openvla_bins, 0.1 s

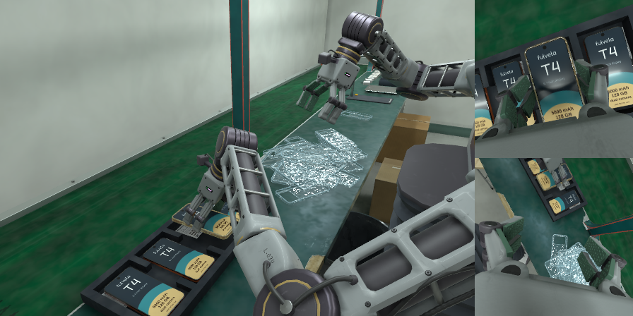R 204 -119 865, -45 86 24, -30 -40 87, 104. L -87 143 841, -37 73 57, 49 -37 79, 81. Camera 565, -2 -90 -43

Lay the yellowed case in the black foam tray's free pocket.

128 128 128 128 128 128 236 128 131 130 128 128 128 155
